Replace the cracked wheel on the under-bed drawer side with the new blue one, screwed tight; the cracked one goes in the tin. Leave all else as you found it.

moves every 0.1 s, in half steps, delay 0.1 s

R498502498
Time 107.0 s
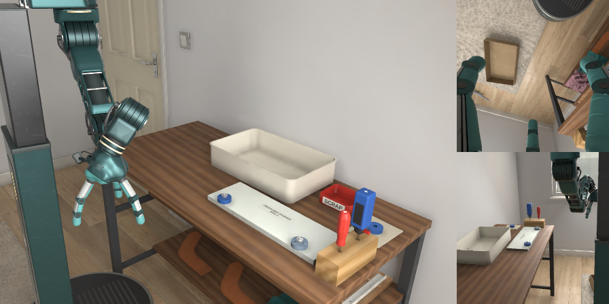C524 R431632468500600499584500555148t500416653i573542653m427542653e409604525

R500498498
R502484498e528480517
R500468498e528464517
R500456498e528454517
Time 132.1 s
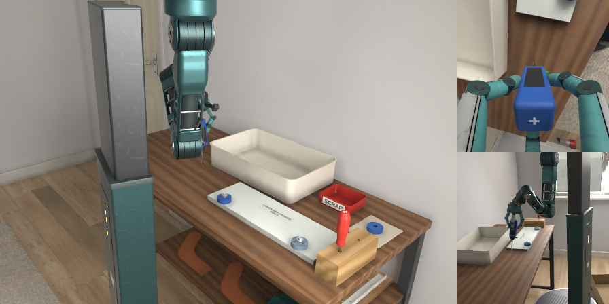C524 R479634607509599514407513466040t500473652i528516651m477513651e464620540

R609498443496528495500m531484482
R605500436498530494500m531484482
R600504429499534496500m531484482
R598506422501536497500m531484482
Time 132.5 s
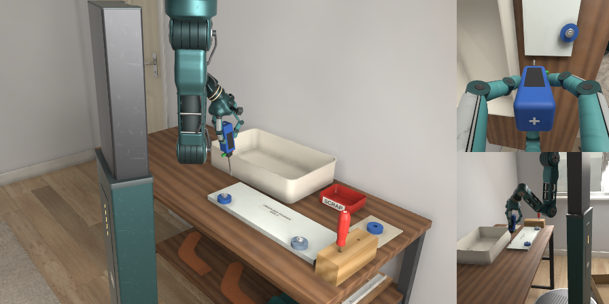C524 R503634594514599509402516486040t500473652i528516651m477513651e468621533

R594508417501538497500m531484482
R591508414503540497500m531484482
R588508411504540499500m531484482
R586508407504538499500m531484482
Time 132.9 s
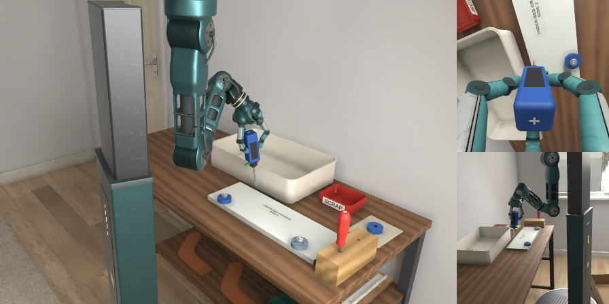C524 R524635576516599506402515513040t500473652i528516651m477513651e468621525

R585506403506538498500m531484482
R582504400506536498500m531484482
R579500397506534498500m531484482
R573496392506532498500m531484482
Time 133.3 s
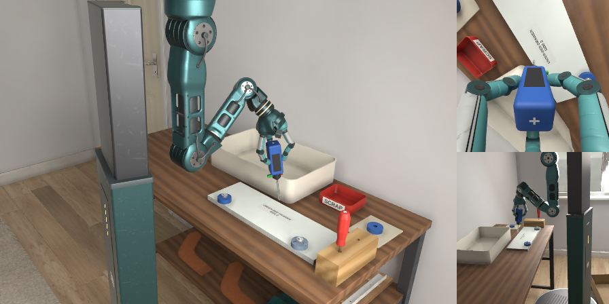C524 R542636555517598505409514539040t500473652i528516651m477513651e467621525

R567492388506528498500m531484482
R558486380506524500500m531484482
R543478373508518499500m531484482
R524472373509510501500m531484482
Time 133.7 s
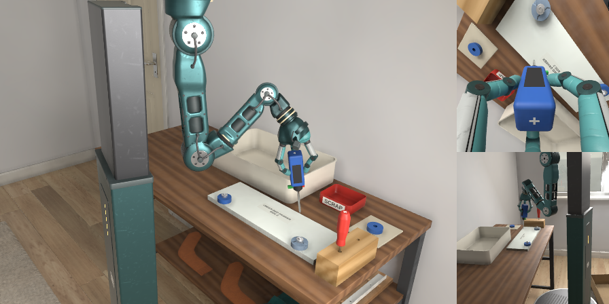C524 R555634532517598506418511556040t500473652i528516651m477513651e473621527

R506468377506506506500m531484482
R495474394498506513500m531484482
R494494422484514522500m531484482
R496508453479518524500m531485482
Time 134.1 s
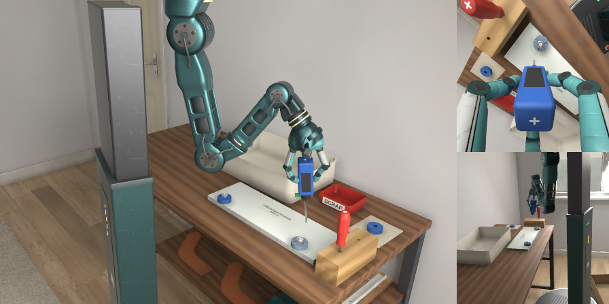C524 R556628508510599506420504560040t500473652i528516651m477513651e484620523

R498508482486512515500m531485482
Rm531485482
Rm531485482
Rm531485482
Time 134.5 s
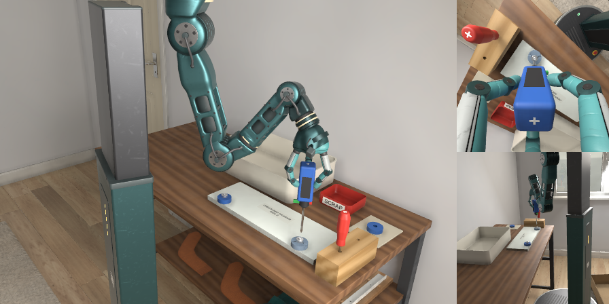C524 R556630505500600498424502566040t500473652i528516651m477513651e490619522

Rm531485482
R497500497m531485482
R499500496m531485482
Rm531485482
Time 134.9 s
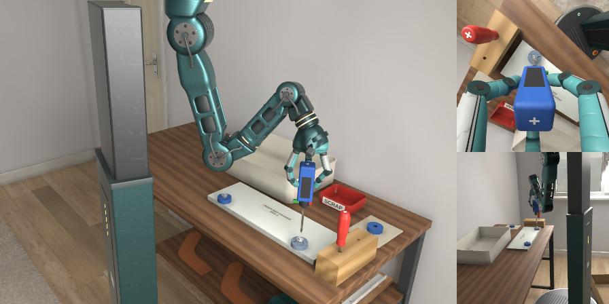C524 R556630505500600498424502566040t500473652i528516651m477513651e490619522

R496500495m531485482
Rm531485482
Rm531485482
Rm531485482
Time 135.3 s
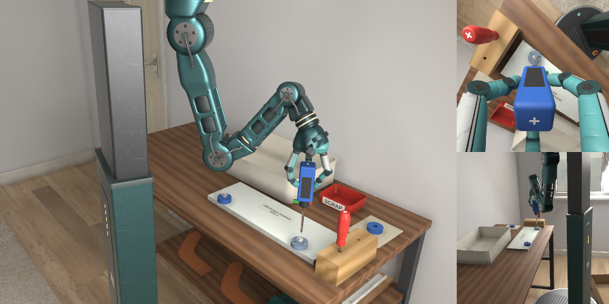C524 R556630504501600498425502566040t500473652i528516651m477513651e490619522

R494508496m531485483
R492518496502500499500m531485483
R492522496m531485482
R495516498m531485482
R497510497m531485482
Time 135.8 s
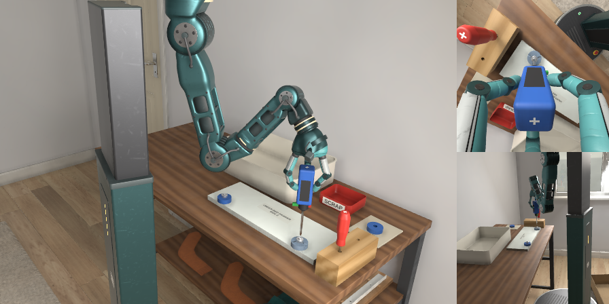C524 R555633504501600498425502566041t500473652i528516651m477513652e486619523

Rm531485482
Rm531485482
Rm531485482
Rm531485482
Rm531485482
Rm531485482
R495502498m531485482
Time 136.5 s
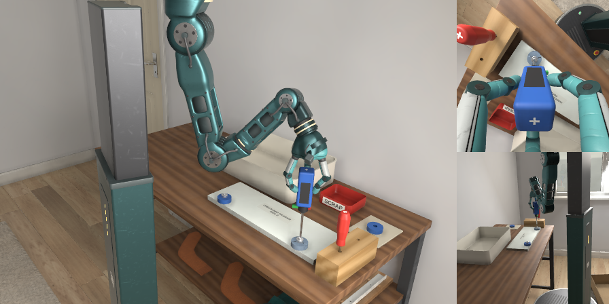C524 R555634504501600498424502566041t500473652i528516651m477513652e486619523

R496506499i462479476m531485482
R496512499i462479476m531485482
R497518497i462479476m531485482
R496520495i463479476m531485482
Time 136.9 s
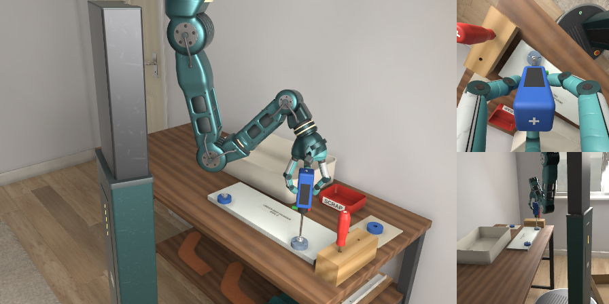C524 R555635505501600498424502565040t500473652i528516651m477513651e485620523

R494522496m531485483
Rm530485483
R497518497t500530485i464479479m532481478
R497516497
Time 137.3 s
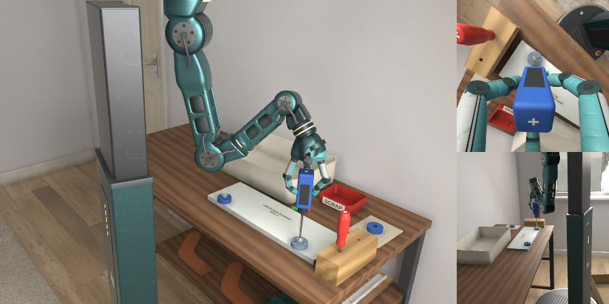C524 R555635505502600498425503566040t500473651i528516651m478513651e484620523

hold
hold
hold
hold
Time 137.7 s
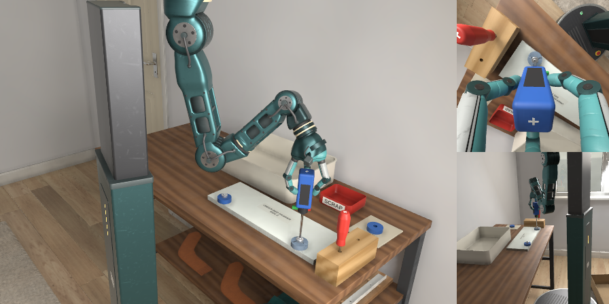C524 R555635505502600498425503566040t500473652i528516651m478513651e485620523

hold
hold
hold
hold
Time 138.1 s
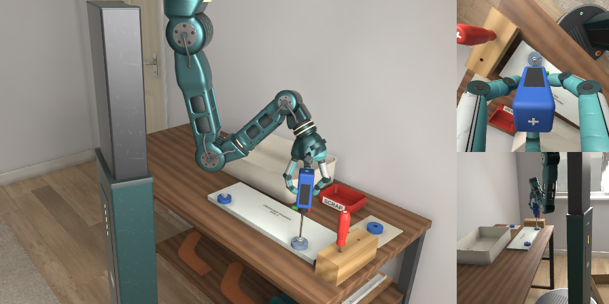C524 R555635505502600498425503566040t500473652i528516651m478513651e485620523

R495518498
hold
R496518499
hold
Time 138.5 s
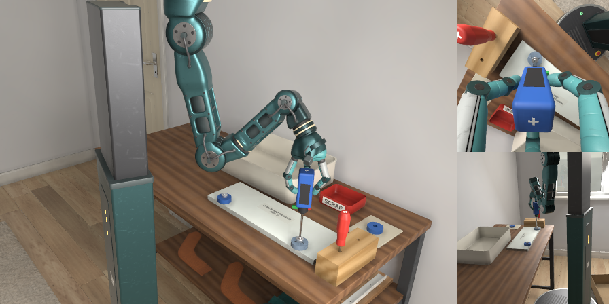C524 R555635505502600497425503566040t500473651i528516651m478513651e485620523

R497518497
R497518497
hold
R495518498
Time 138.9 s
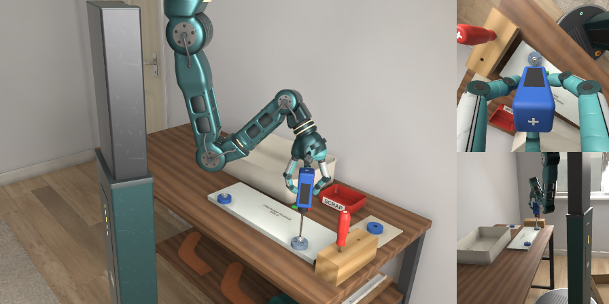C524 R555635505502600497425503566040t500473651i528516651m478513651e485620523

R495518498
R495518498
hold
R495518498
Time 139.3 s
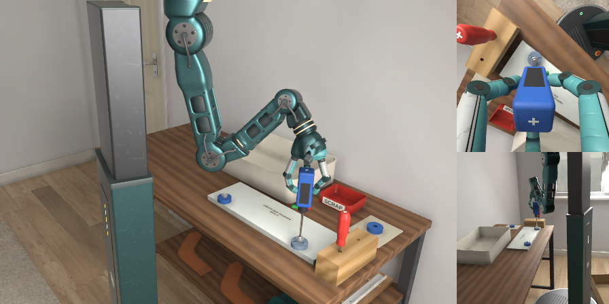C524 R555634505502600497425503566040t500473651i528516651m478513651e485620523

hold
R497518497
hold
R496516499
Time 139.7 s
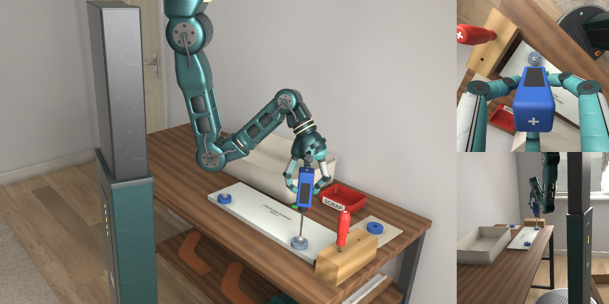C524 R555634504502600497425503566040t500473652i528516651m478513651e485620523

hold
R495518498
hold
hold
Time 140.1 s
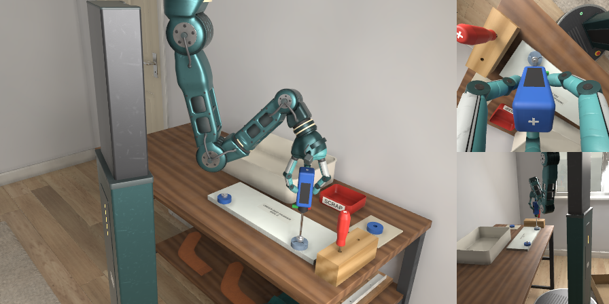C524 R555634505502600497425503566040t500473652i528516651m478513651e485620523

hold
hold
hold
hold
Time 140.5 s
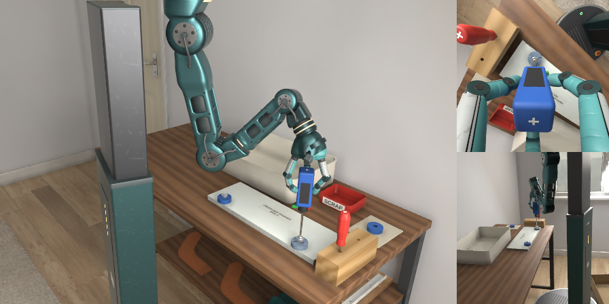C524 R555634505502600497425503566040t500473652i528516651m478513651e485620523

hold
R495516498
hold
hold
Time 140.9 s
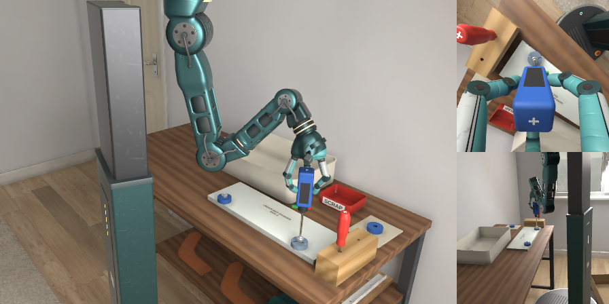C524 R555634505502600498425503566040t500473652i528516651m478513651e485620523

hold
hold
hold
hold
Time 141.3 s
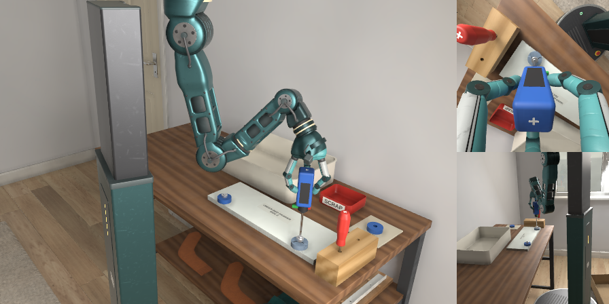C524 R555634505502600498425503566040t500473652i528516651m478513651e485620523

R497502497
R503486497503504501500
R537466491504522499500
R575454485504540499500
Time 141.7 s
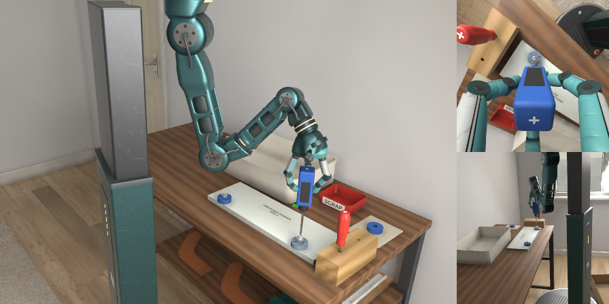C524 R557632505501600498427502568040t500473652i528516651m478513651e487619523

R600460484504548501500
R609470486503550503500
R605476474503550501500
R595480463499546498500
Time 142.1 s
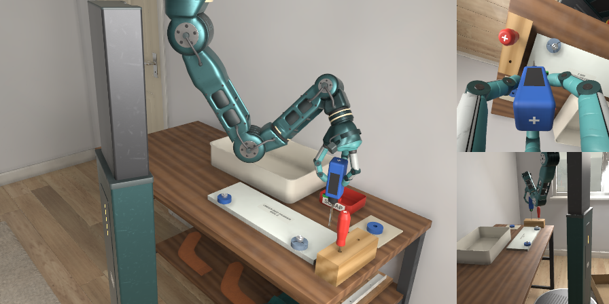C524 R579625502499600501455499589040t500473652i528516651m478513651e511610520

R573492460497540497500
R548502467496530499500
R522504478497516499500
R503502490499506498500
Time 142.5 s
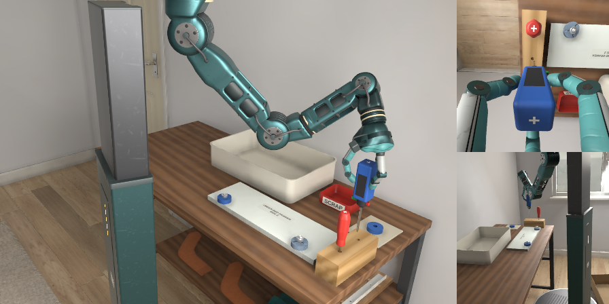C524 R594624495499600499479501598040t500473652i528516651m478513651e526598518

hold
hold
hold
hold
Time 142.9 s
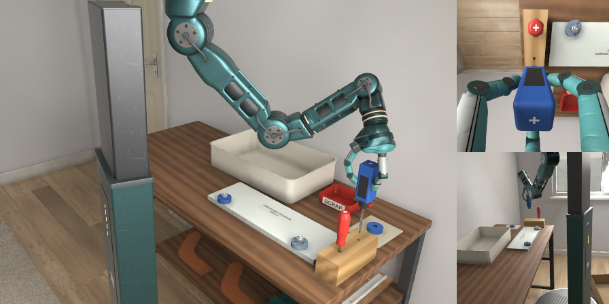C524 R594624494500600499480501598040t500473652i528516651m478513651e527598517

R496498499
hold
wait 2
R495506498498500501500
R495514498497500503500
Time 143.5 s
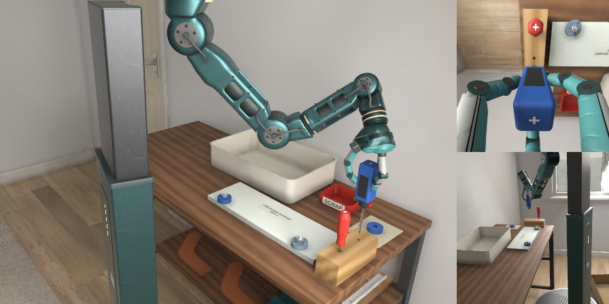C524 R594624495500600499480501598040t500473652i528516651m478513651e527598517

R496520499
R496520499
R495518498499502498500
R495518498
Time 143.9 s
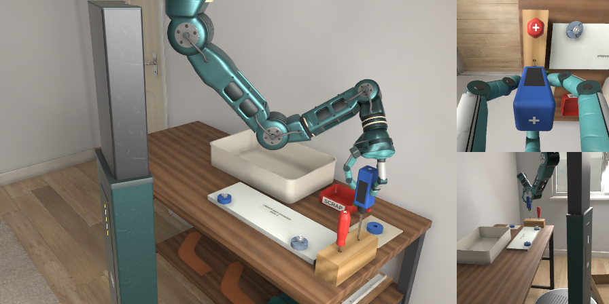C524 R594629495499600497480502598040t500473652i528516651m478513651e526599518

R495526498
R496534499
R496538499
R496538499
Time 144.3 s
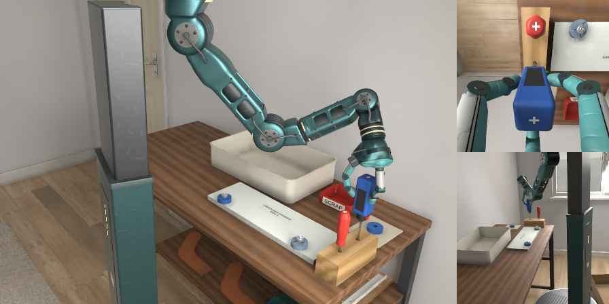C524 R594635495499600497481503598040t500473652i528516651m478513651e524600518

R495532498
R497526497
R497520497
R497514497
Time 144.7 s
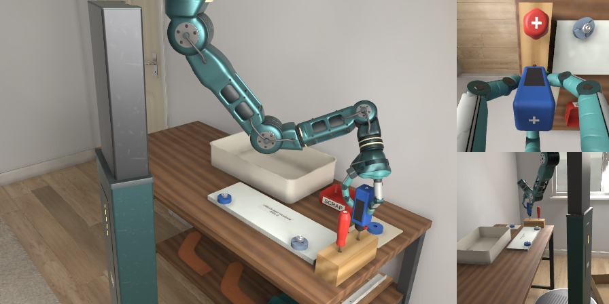C524 R594643495498600497481503598040t500473652i528516651m478513651e522602519

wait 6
R499490498
hold
hold
hold
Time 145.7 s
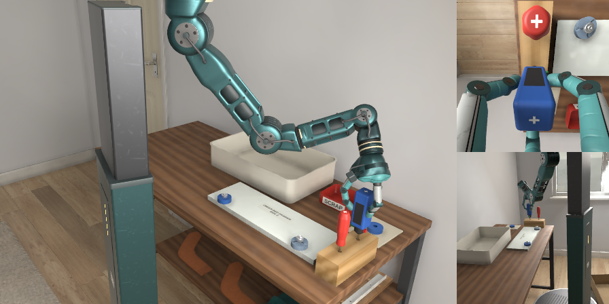C524 R594645495498600497481502598041t500472652i528516652m478513651e522602519

R499492496t500516494i480488492m517490492
R497494497t500500499i499500500m501500500
Rt500499500i501500500m499500500
R497492499t500499500i501501500m499500500
R499490498t500499500i501501500m499501500
R499486498t500498500i501501500m499501500
R499474496t500491500i507504500m491505500
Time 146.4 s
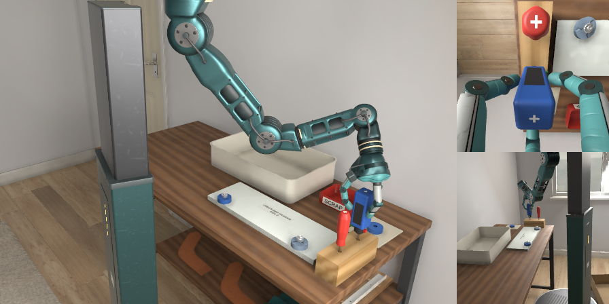C524 R594644495498600497481502598046t500469652i531518652m476514651e522602519

R497460497m491505501
R497444497i504502500
R497436499i500500501
R499432498i498499500m498501500
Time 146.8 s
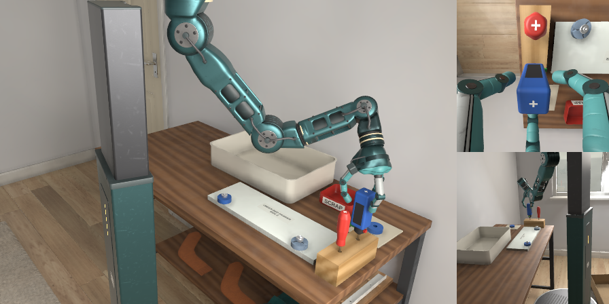C524 R594638494498600497481503598062t500461652i537521652m468519652e523601519

R492436501
R457458515501496497500
R423486533501492497500
R404522540
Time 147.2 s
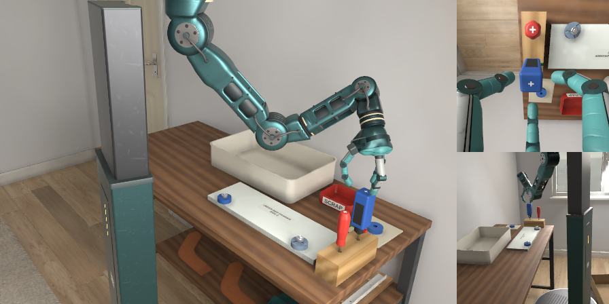C524 R591626496499600497480503598063t500461652i535520652m466520652e524600519

R403550538
R412574528501498502500
R425588515
R434598506502498499500
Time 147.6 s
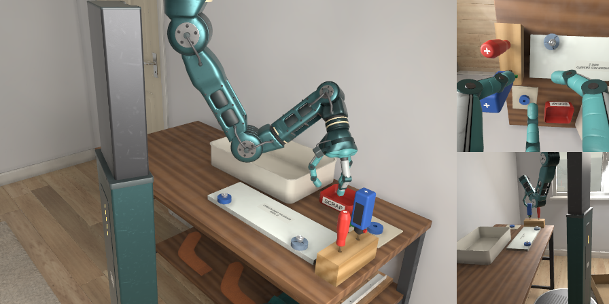C524 R572634504500600497477503597063t500461652i535520652m466520652e506612523

R441600499503498497500
R446602496504496499500
R452600495502494499500
R465590495502494499500
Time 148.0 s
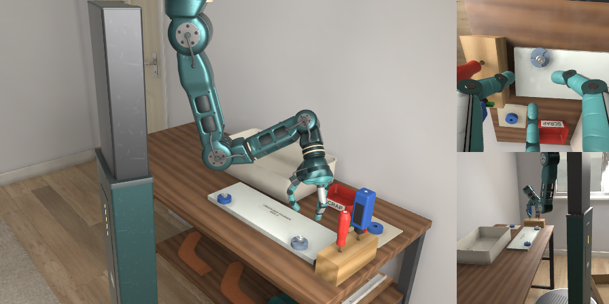C524 R560655505501600499475502597063t500461652i535520652m466520652e486619525

R477574495503494501500
R490544495
R495516498
hold
